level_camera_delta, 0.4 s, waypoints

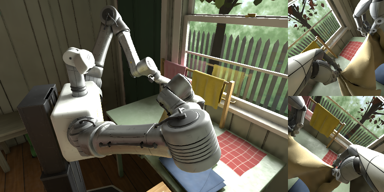R 220 480 700, 4 100 3, 82 -5 57, 0, tips 19 51 131, 26 63 136, 5 61 135, -12 56 132. L 125 479 876, 5 100 1, -99 5 -15, 0, tips 20 -58 129, 29 -65 137, 5 -47 130, -11 -52 131. Base. Camera 1598, -1 46 89, 100 2 0

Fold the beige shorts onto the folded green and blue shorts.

R500500501500500501500t503529483i495475489m500488494r500500500 L500499500500500500501t503475483i491531486m500500500r500500500 B500499500
